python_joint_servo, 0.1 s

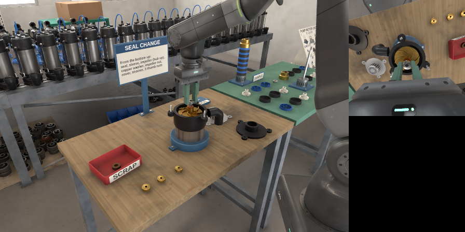R joints 27 31 84 0 65 -158, 460 -277 170, 0 0 -100, 76 65 0, 23. Torso joints 376. Camera 400 492 534, 13 -86 -49, -99 -15 -1
arm.servo_j([0.473, 0.532, 1.474, 0.002, 1.132, -2.751])
arm.gripper.move(0.023)
torso.move(0.376)

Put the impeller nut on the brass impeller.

arm.servo_j([0.472, 0.540, 1.481, 0.002, 1.118, -2.750])
arm.gripper.move(0.000)
